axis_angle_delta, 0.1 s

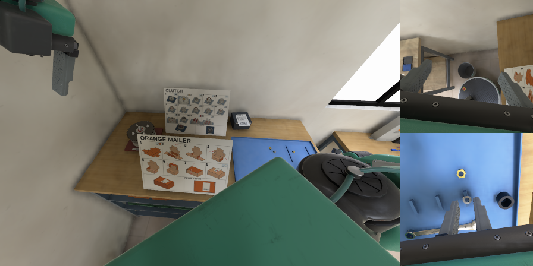R 40 -708 40, 0 0 -100, -56 -83 0, 23. L 379 99 619, 10 59 -80, 64 -66 -40, 110. Base. Head -30 49. Camera 119 -42 713, 57 -33 -75, -50 -87 0

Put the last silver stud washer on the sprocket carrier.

right position: 0.0 0.0 -1.3; rotation: -0.58 0.39 0.72 0.7
left position: 0.0 0.0 0.0
base: 0.0 0.0 0.0
head: 0.1 0.0
